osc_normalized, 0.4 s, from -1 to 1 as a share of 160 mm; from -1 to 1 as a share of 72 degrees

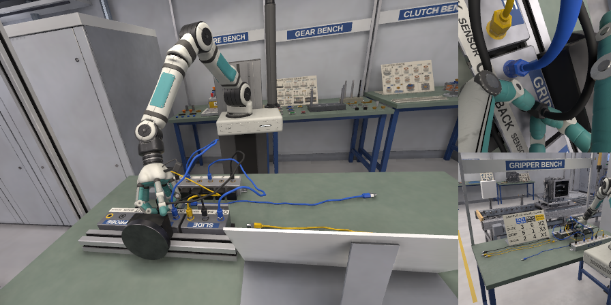R 694 -208 81, 56 18 -81, 29 -96 -1, 11, tips 0 -14 132, 100 -32 140, 7 11 131, -5 13 131, -98 -32 141. Base. Camera 1152 87 473, -90 -14 -41, -10 99 -11

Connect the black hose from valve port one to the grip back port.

[-0.004, 0.000, -0.039, -0.001, -0.004, 0.000, 1.00, 0.000, 0.000, 0.000, 0.000, 0.000, 0.000, 0.000, 0.000, 0.000, 0.000, 0.000, 0.000, 0.000, 0.000, 0.000, 0.000, 0.000, 0.000]
